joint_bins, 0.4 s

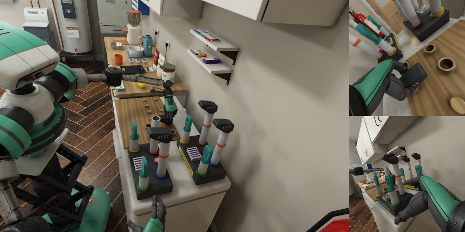R joints 47 42 -19 50 128 -95 -38, 516 -286 178, -35 82 -45, 71 55 45, 96, tips 15 -12 123, 21 106 124, 4 106 125, -13 107 122, -28 104 102. L joints 79 49 -80 42 122 -76 -84, 580 388 72, 0 0 -100, -35 94 0, 35, tips 15 -21 124, 24 -72 125, 7 -72 125, -10 -40 62, -21 -39 56. Torso joints 295. Base. Camera 551 -627 857, 6 80 -60, 99 2 12

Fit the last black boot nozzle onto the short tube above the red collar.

127 128 128 129 128 128 128 255 128 128 128 128 128 128 128 128 128 128 128 128 128 128 128 131 133 129 136 126 127 133 58 126 149 139 130 117 133 128 118 133 128 127 126 127 127 126 128 128 128 128
